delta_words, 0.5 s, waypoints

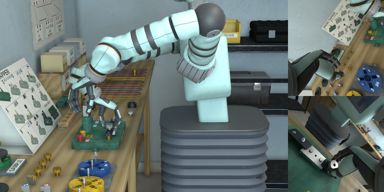R -133 548 1663, 0 100 1, 100 0 -7, 23, tips 13 20 105, 21 55 106, 6 57 106. L -186 400 1361, 0 100 0, 92 0 -39, 19, tips 13 -23 105, 20 -55 105, 5 -55 105. Base. Camera 617, 0 26 97, 100 1 0

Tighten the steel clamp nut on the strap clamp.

R left 1 down 1 cw 35 close 17t501516495i499495497m500494498 L left 1 open 1t500500500m500499500 B500500500
